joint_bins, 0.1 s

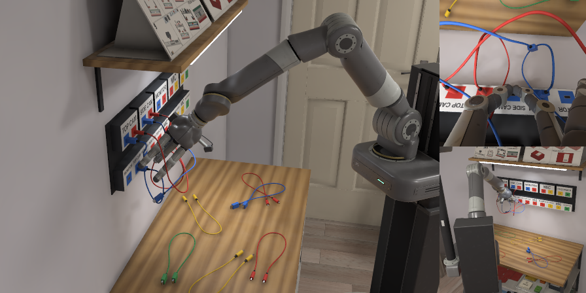R joints -4 34 -23 94 -15 17 -62, 778 -235 1110, 55 -37 -75, 56 83 0, 0, tips 0 -11 177, 30 124 157, 0 8 180, -30 125 157. Torso joints 826. Base. Camera 1164 1232 1852, -34 -84 -42, -93 37 1

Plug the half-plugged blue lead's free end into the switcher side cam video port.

128 128 128 128 128 128 128 0 128 130 126 128 127 129 128 121 124 128 126 130 128 128 128 128
